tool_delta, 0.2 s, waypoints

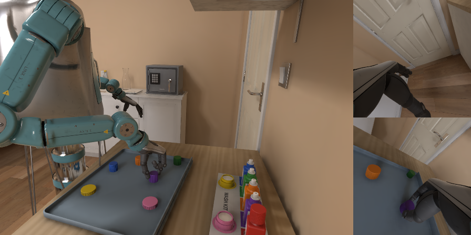R -69 385 629, 0 100 0, 81 0 59, 15, tips 15 25 125, 15 66 126, 6 44 74. L -276 376 1274, 0 100 0, -93 0 -38, 96, tips 15 12 123, 21 -106 124, 4 -106 125. Base. Camera 419, 1 28 96, 100 -2 0

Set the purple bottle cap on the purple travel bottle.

R486505477500500510485t501519494i502482493m500500497 L500500500 B500500500
